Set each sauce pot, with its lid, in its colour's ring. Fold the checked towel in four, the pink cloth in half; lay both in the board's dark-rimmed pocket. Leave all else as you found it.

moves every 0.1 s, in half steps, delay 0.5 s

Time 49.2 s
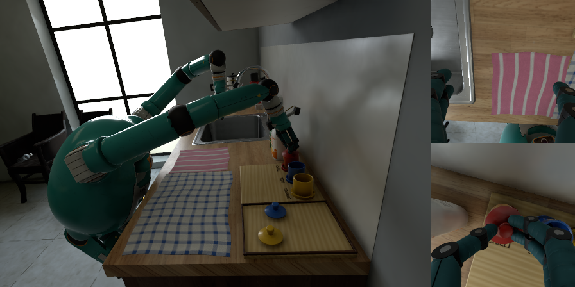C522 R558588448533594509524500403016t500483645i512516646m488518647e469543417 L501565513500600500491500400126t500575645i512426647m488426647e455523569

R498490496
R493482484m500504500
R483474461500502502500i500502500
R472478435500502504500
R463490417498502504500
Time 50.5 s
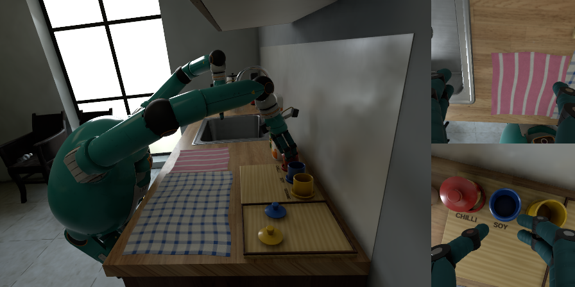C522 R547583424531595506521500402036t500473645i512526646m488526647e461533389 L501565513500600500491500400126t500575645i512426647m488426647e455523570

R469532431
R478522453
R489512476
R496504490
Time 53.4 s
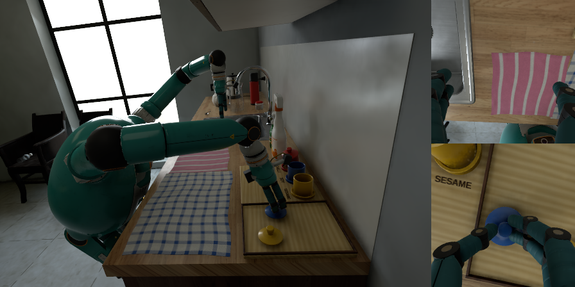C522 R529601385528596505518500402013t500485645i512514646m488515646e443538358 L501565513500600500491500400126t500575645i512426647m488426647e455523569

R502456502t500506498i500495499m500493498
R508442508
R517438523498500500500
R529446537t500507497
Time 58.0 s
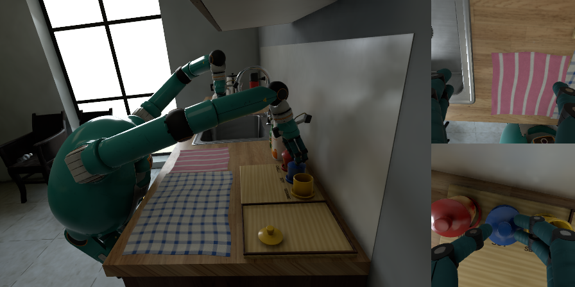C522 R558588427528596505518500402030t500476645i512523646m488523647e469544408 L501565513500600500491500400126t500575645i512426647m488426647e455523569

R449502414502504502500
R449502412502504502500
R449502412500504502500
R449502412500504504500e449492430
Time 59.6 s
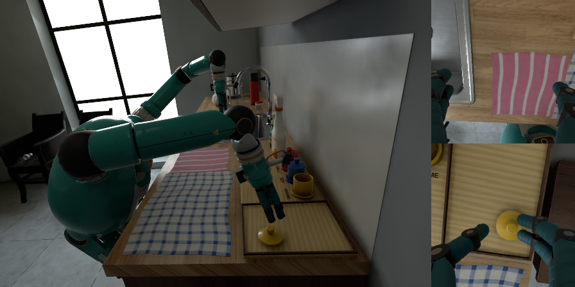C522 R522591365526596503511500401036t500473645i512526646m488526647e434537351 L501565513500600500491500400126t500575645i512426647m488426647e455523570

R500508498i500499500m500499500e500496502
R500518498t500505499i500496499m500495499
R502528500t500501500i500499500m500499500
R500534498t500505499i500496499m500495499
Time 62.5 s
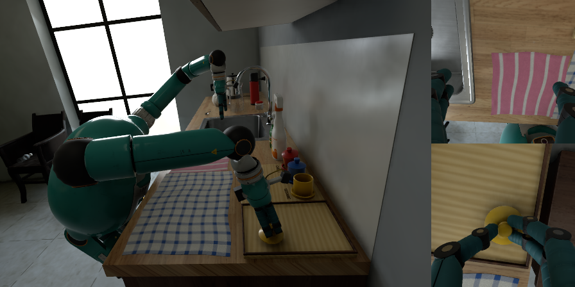C522 R521598362526596503511500401010t500486645i512513645m488514646e432540349 L501565513500600500491500400126t500575645i512426647m488426647e455523569

R567492569
R571498571498500500500t500509496i500493498
R567500569
R566502566t500510495m500490496
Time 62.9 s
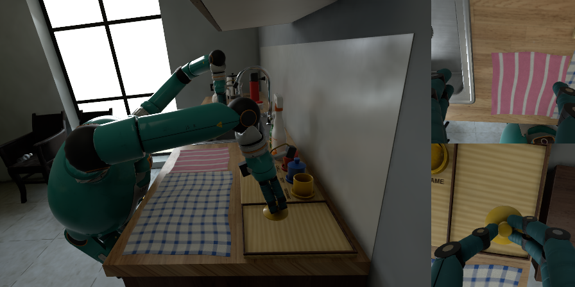C522 R526585368526596503511500401010t500486645i512513646m488513647e436535353 L501565513500600500491500400126t500575645i512426647m488426647e455523569

R556502556
R539502539t500511495i500492497
R521498521
R508498506
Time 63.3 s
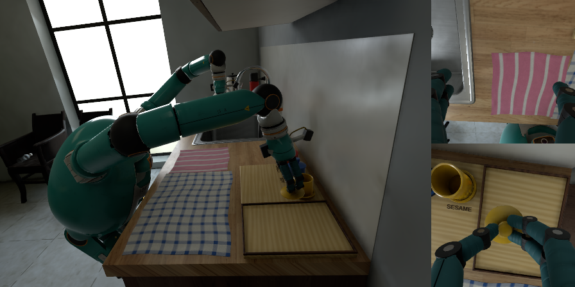C522 R541583383525597503511500401009t500487645i512513646m488513647e451535368 L501565513500600501491501400126t500575645i512426647m488426647e455523569

hold
R500500500
hold
R502500506
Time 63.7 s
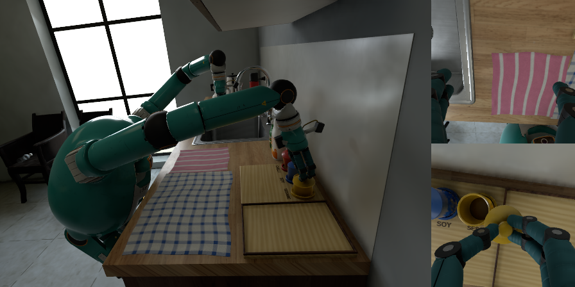C522 R551584394525597503511500401009t500487644i512513646m488513647e463540385 L501565513500600500491500400126t500575645i512426647m488426647e455523569

R503502514
R509504528
R514506545
R514508549e514504545
R512510542
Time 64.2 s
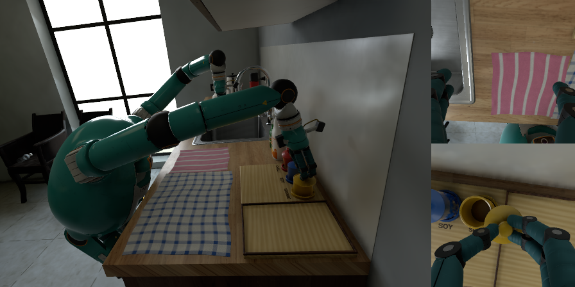C522 R552584394526597503511500401009t500487644i512513646m488513647e464540387 L501565513500600500491500400126t500575645i512426647m488426647e455523569

R509512528
R504516512
R502514502
R500510500
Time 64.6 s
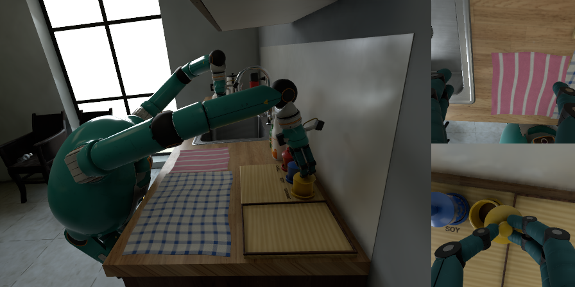C522 R554585400526597503511500401009t500487644i512513646m488513647e466542392 L501565513500600500491500400126t500575645i512426647m488426647e455523569

R500506500
R500502500
hold
hold
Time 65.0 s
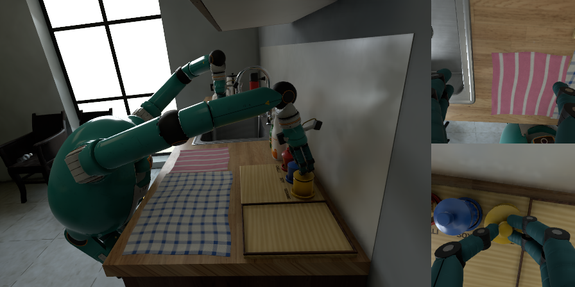C522 R556587407525597502511500401009t500487644i512513646m488513647e467543398 L501565513500600500491500400126t500575645i512426647m488426647e455523569

hold
Rt500505498i500496499m500495498
Rt500501500i500499500m500499500
Rt500499500i500502500m500502500
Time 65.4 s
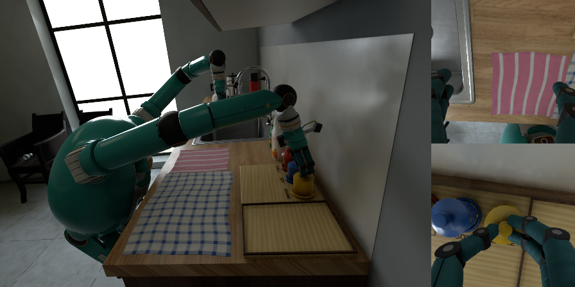C522 R556589407526597502511500401009t500487644i512513646m488513646e467543397 L501565513500600500491500400126t500575645i512426647m488426647e455523569

Rt500498500i500503500m500503500
Rt500497500i500504500m500504500
Rt500494500i500506500m500507500
Rm500505500
Rt500496500i500503500
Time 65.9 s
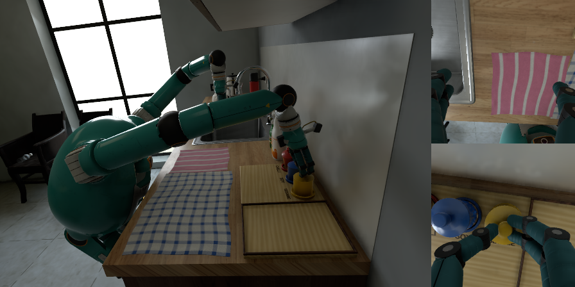C522 R556589407526597502511500401010t500486645i512514646m488513647e467543397 L501565513500600500491500400126t500575645i512426647m488426647e455523569

hold
hold
R500494500t500491500i500508500m500508500
R500484500t500483500i500517500m500517500
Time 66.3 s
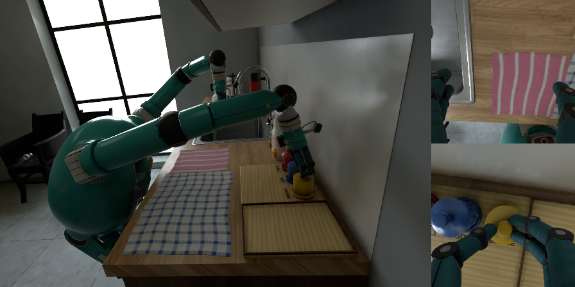C522 R556589407526597503511500401018t500482645i512518647m488518647e467543397 L501565513500600500491500400126t500575645i512426647m488426647e455523569

R500472504500498498500t500479500i500521500m500521500
R500462512500492496500i500515500
R499464520502480492500
R499476532505470486500
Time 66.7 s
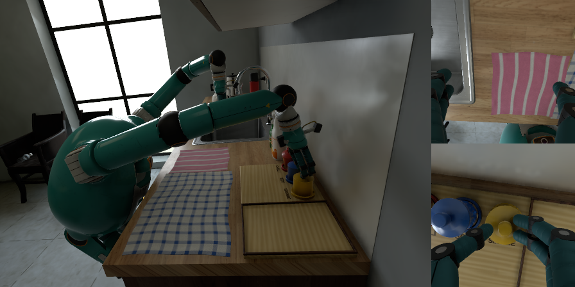C522 R556589407526597503511500401026t500478645i512521647m488521647e467543397 L501565513500600500491500400126t500575645i512426647m488426647e455523569

R499484538505464484500
R498488542505460482500
R500492546505458482500e487492469
R500496546505458482500
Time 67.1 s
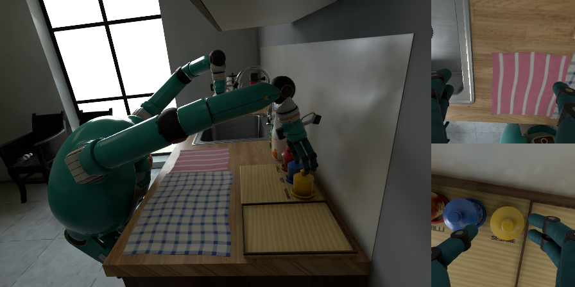C522 R556582409528596504516500401067t500457645i512541647m488541647e467541398 L501565513500600500491500400126t500575645i512426647m488426647e455523569

R500498548507458482500
R500504550507458482500
R500506554505460482500
R500510554505460482500
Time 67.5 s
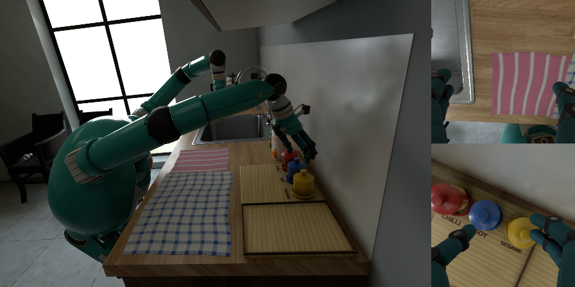C522 R556579417537592516543499410070t500456645i512543647m488543647e463538390 L501565513500600500491500400126t500575645i512426647m488426647e455523569

R500510554505460482500
R500510550505460482500
R500508542505468486500e508520504
R501506530504478490500e506510506
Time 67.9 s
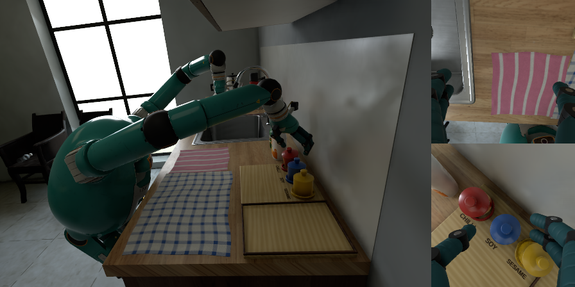C522 R556578429541585532569494428070t500456645i512543647m488543647e462539385 L501565513500600500491500400126t500575645i512426647m488426647e455523570

R499504518502486494500
R500500506
hold
hold
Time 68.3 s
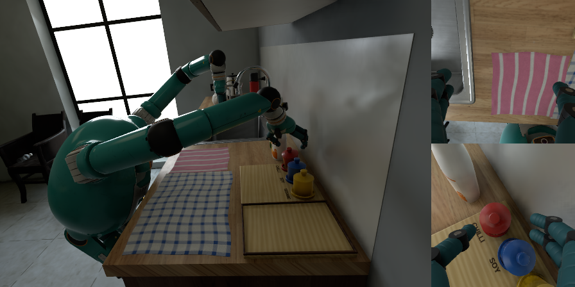C522 R556580441540578547586486451070t500456645i512543647m488543647e464544384 L501565513500600500491500400126t500575645i512426647m488426647e455523569

hold
R502510502
R504520504
R506536508500500498500
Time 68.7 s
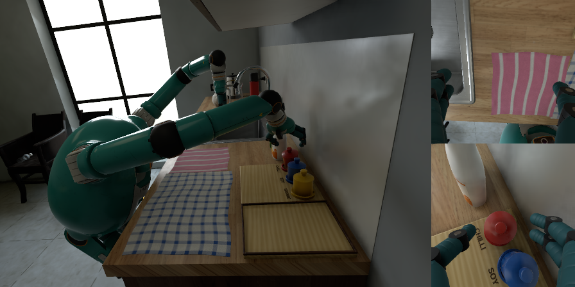C522 R556581444539576552589483458070t500456645i512543647m488543647e465546385 L501565513500600500491500400126t500575645i512426647m488426647e455523569

R506546510498500496500
R508550508
R508544508500500498500
R506538506
R506528504
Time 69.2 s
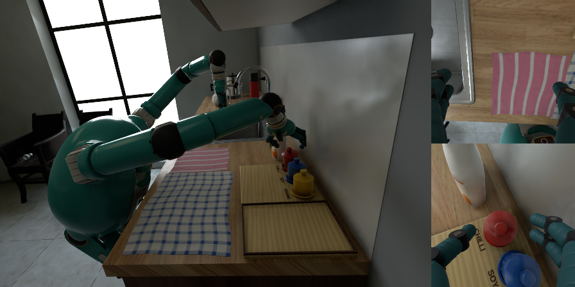C522 R557584445539576552589483458070t500456645i512543647m488543647e465547386 L501565513500600500491500400126t500575645i512426647m488426647e455523569

R504518502
R504510502
R502506502
hold
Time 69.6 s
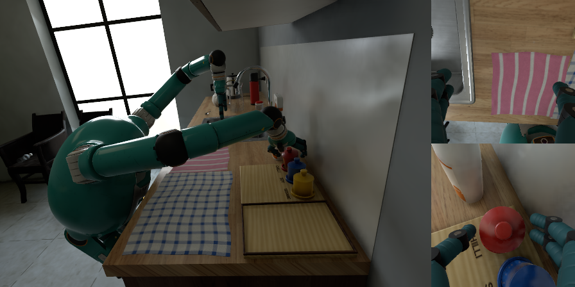C522 R558594447541576551589481458070t500456645i512543647m488543647e467552385 L501565513500600500491500400126t500575645i512426647m488426647e455523569

hold
Rt500505500i500496500m500496500
Rt500507500i500494500m500494500
Rt500505500i500497500m500496500
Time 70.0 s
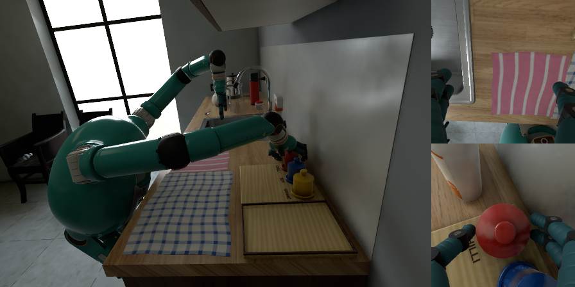C522 R559597447541576551589481458070t500456645i512543647m488543647e467555386 L501565513500600500491500400126t500575645i512426647m488426647e455523569

Ri500497500m500497500
Rt500505500i500495500m500495500
Rm500495500
Rt500504500i500495500m500495500
Rt500505499i500497499
